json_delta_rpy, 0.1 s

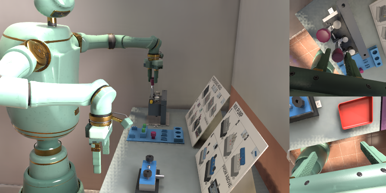R 367 -436 954, 0 0 -100, 0 -100 0, 110. L 474 403 1014, 0 0 -100, 74 -67 0, 36. Base. Camera 562 -1246 1404, -8 96 -28, 100 9 2

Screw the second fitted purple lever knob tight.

{"left": {"position": {"x": -0.4, "y": -0.1, "z": 0.2}, "rotation": {"roll": 0.0, "pitch": 0.0, "yaw": 0.1}, "grip": 0.00}}
